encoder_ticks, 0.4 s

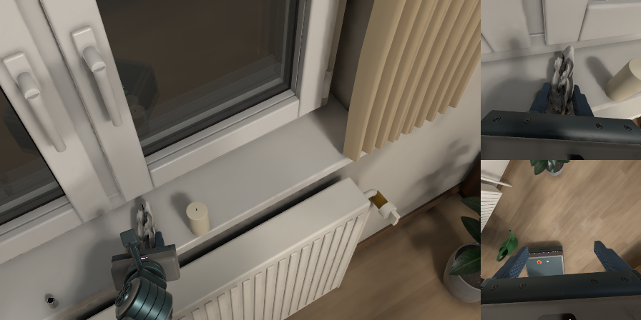R joints 48 0 68 0 -116 0, 725 -239 29, 0 0 -100, 0 -100 0, 110. L joints -7 66 91 -150 38 46, 582 701 20, 73 35 -59, 43 -90 0, 35. Torso joints 841. Camera 229 412 916, 53 15 -83, 25 -97 -2
2595,2049,2817,2048,734,2047,110,1968,2803,3086,345,2484,2576,35,841

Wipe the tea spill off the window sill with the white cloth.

2596,2047,2814,2046,735,2048,110,1846,2902,3085,266,2453,2821,27,841
